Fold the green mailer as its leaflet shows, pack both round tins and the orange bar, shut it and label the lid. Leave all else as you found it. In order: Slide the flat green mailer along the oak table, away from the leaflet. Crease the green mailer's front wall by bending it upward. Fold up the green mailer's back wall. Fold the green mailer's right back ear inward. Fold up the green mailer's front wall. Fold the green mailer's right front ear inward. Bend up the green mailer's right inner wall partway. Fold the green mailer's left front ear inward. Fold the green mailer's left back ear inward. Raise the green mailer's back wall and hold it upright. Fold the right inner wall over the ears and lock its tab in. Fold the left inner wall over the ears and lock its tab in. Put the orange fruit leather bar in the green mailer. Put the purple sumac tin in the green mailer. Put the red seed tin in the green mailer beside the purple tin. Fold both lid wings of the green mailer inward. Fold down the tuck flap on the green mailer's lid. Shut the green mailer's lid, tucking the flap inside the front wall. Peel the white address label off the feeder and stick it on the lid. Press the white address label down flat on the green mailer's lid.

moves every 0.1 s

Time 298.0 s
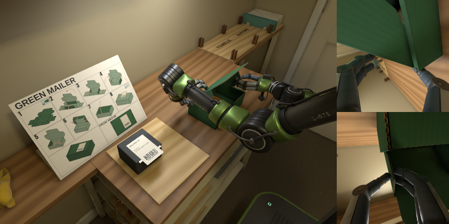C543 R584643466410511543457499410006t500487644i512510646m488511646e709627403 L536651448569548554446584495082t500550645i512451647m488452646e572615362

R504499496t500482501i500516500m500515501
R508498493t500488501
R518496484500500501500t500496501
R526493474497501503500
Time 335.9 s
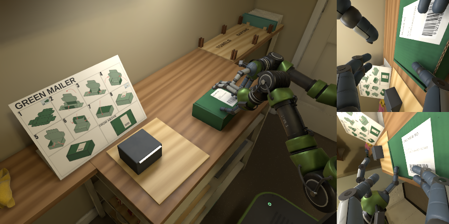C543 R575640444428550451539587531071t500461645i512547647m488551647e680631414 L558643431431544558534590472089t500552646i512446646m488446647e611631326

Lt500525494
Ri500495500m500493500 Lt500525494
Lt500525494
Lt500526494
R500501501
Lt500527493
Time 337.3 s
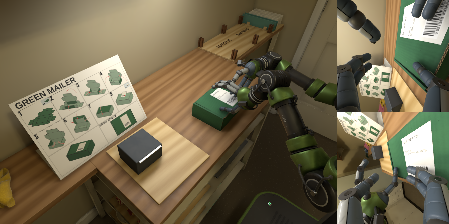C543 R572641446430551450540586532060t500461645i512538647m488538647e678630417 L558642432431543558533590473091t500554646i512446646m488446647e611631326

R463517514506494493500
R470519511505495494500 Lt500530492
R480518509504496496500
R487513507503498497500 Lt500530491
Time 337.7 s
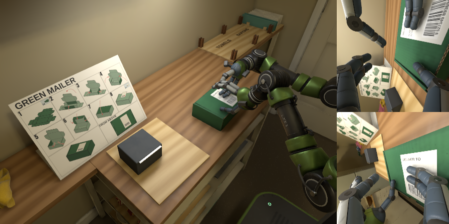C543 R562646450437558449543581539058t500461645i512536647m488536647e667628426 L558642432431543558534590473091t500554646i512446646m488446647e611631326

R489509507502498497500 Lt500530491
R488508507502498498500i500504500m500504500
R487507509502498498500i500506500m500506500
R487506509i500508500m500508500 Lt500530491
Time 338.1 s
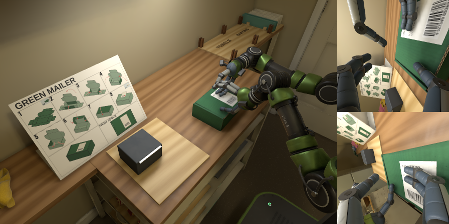C543 R559647452440562450545578543054t500461645i512532646m488532646e663626429 L558642432430542558533591473092t500555646i512446646m488446647e611631326

R487506509501498499500i500509501m500509501
R489505507501498499500i500511501m500510501
R491505505i500512501m500511501
R495504504i500512500m500512500
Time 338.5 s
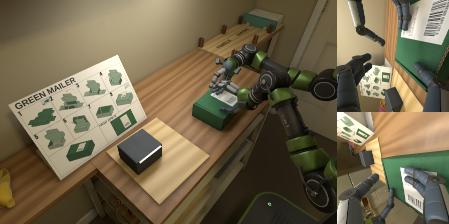C543 R556647454442565450547576545055t500461645i512533646m488533646e659624432 L558642432430542558533591473092t500555646i512446646m488446647e611631326

R498500503i500512500m500512500 Lt500531490
R502492505i500513500m500513500
R505480508
R507476508i500510500
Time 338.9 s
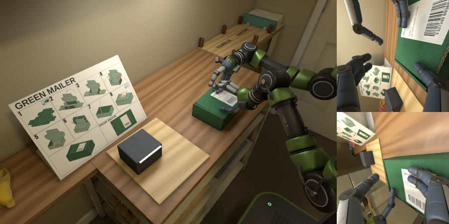C543 R555645456443565450546576545064t500461645i512543647m488543647e659624433 L558642432431543558533590473092t500555646i512446646m488446647e611631326

R505480505i500501500m500501500
R503490502i500494500m500494500
Ri500492500m500492500
hold
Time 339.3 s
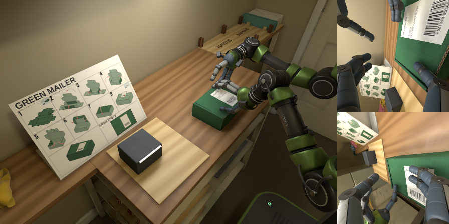C543 R557640457442564450546577545063t500461645i512541646m488541646e659624434 L558642432431543558533590473092t500555646i512446646m488446647e611631326

Lt500531490
R500501498 Lt500532490
R496506489
R492513479
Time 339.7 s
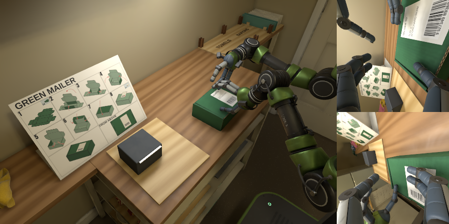C543 R556641455442564450546577545060t500461645i512538646m488538646e659624433 L558642432431543558533590473092t500555646i512446646m488446647e611631326

R491518476
R493520481
R496517488
R499514494
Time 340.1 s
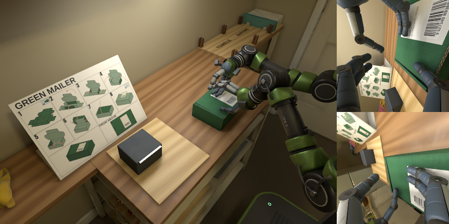C543 R554646450442564449546577545059t500461645i512538646m488538646e660625431 L558642432431543558533590473092t500555646i512446646m488446647e611631326

R503508495
R507507494499501501500
R513506489497502502500m500504501
R518506486496502503500i500505501
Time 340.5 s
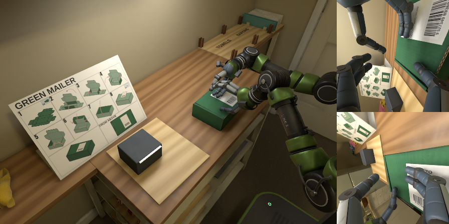C543 R555647449441564450545577545055t500461645i512534646m488533646e662626429 L558642432431543558533590473092t500555646i512446646m488446647e611631326

R521506483496503503500i500506501m500507501
R523505483495503503500i500508501
R523506482495503503500m500509500
R523506483495503504500i500509500m500510500
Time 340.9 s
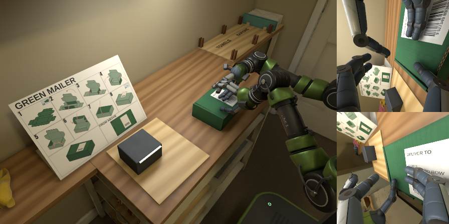C543 R562647443437560450544580541055t500461645i512533647m488533647e669629423 L558642432431543558533590473092t500555646i512446646m488446647e611631326

R524506487495503504500i500510500m500511500
R525506492495503503500i500511500m500512500
R523506501496503503500i500512500m500513500
R521506510496502502500m500514500
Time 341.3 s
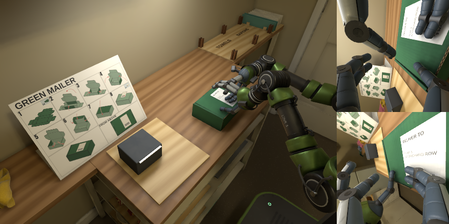C543 R569647441433556451541583538055t500461645i512533647m488533647e676630417 L558642432431543558533590473092t500555646i512446646m488446647e611631326

R520506516497502502500i500513500m500514500
R518506520497502501500i500514500m500515500
R514507522i500515500m500516500
R508507524499500500500i500516500m500517500
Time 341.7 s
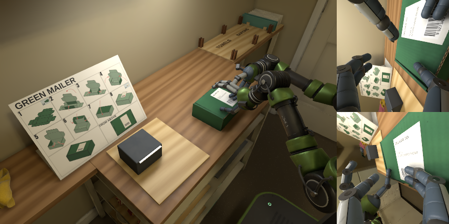C543 R574646446432554451541584535055t500461645i512534647m488533647e678630417 L558642432431542558533591474092t500555646i512446646m488446647e611631326

R498506523500498498500m500518499
R489506521502497497500i500517499
R482506520503496496500i500517499m500518499 L501510499498500499500
R477507519503496496500m500517499
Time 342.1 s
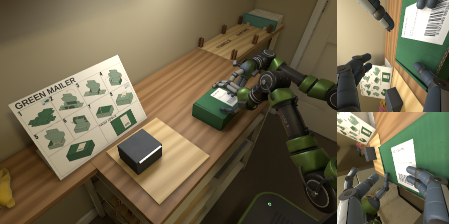C543 R572646453436558450544581538059t500461645i512538647m488538646e673629422 L558642432430542558533591474092t500555646i512446646m488446647e611631326

R476507518503496497500
R475507517503496497500
R477507516503496497500
R479507514503496497500
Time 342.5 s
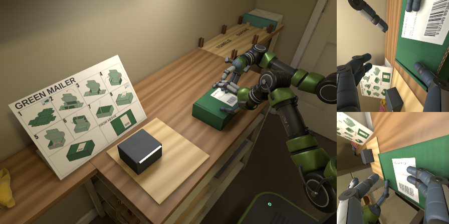C543 R565646458440563450546578543060t500461645i512538646m488538646e666627430 L558642432430542558532591473093t500556646i512446646m488446647e611631326

R485505510
R491501507m500514501
R497489506i500514501m500514501
R500479506 Lt500531490
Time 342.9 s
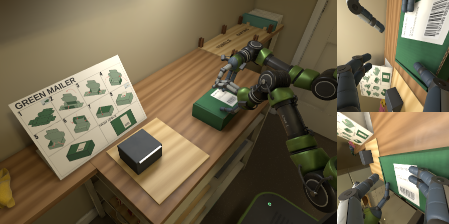C543 R563644460442564450546576545067t500461645i512545647m488545647e662625433 L558642432430543558533591473092t500555646i512446646m488446647e611631326

R502479505i500509500m500509500
Ri500496500m500496500
R501493500i500489500m500489500
Ri500488500m500488500
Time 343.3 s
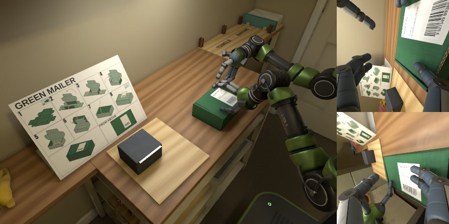C543 R563640461442564449546577545068t500461645i512546647m488546647e662625434 L558642432431543558533590473092t500555646i512446646m488446647e611631326

Lt500530490
hold
R506494506500500501500t500490500i500509500m500508500 L502504498
R517483515498502503500t500483500i500516500m500515500 L502492498
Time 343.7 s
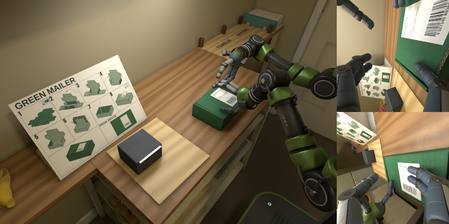C543 R564639462442563449545577544069t500457645i512543647m488542647e662625434 L557641432431543558533590473094t500557645i512446646m488446647e611631326

R530474524497503504500t500485500 L498481492
R542471529495504505500 L491474480499499499500
R551471530495505506500 L481473467t500516494
R556474531495505506500i500501500 L471475456t500503499
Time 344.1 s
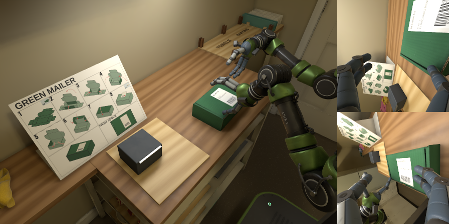C543 R577630471436557449543582538092t500445645i512554647m488553647e667626435 L554634426431544557534590472120t500583637i512446646m488446647e611631326

R558476531495505507500 L465478449t500480507
R558478531495505506500 L462481446t500475508
R549482525496504505500 L461482445t500477506
R532488516 L460482445
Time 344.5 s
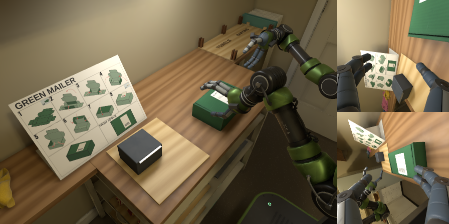C543 R594623481429550451539586532092t500445645i512554647m488554647e673626436 L541627409431544557534590472096t500559645i512446646m488446647e615630321

R515494507 L467485454
R505498502499500501500 L479491470
hold
hold
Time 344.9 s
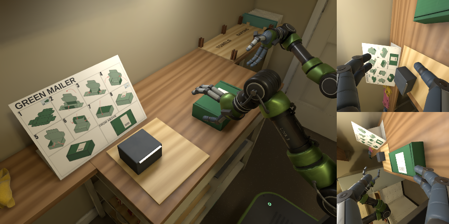C543 R596622482428549450538587531092t500445645i512554647m488554647e674626436 L534625400431544557534590472093t500556645i512446646m488446647e617630321

L500499498
hold
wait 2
R500499498 L501499498
hold
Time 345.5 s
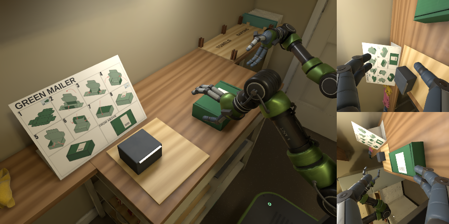C543 R596622482428549450538587531092t500445645i512554647m488554647e674626436 L534624400430544557534590472093t500556645i512446646m488446647e617630321

hold
hold
hold
hold
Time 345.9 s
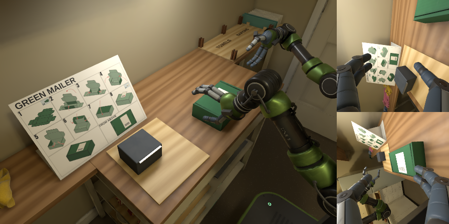C543 R596622482428549450538587531092t500445645i512554647m488554647e674626436 L534624399430544557534590472093t500556645i512446646m488446647e618630320

hold
hold
hold
hold
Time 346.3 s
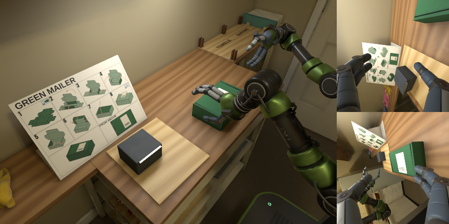C543 R596622482428549450538587531092t500445645i512554647m488554647e674626436 L534624399430544557534590472093t500556645i512446646m488446647e618630320

done
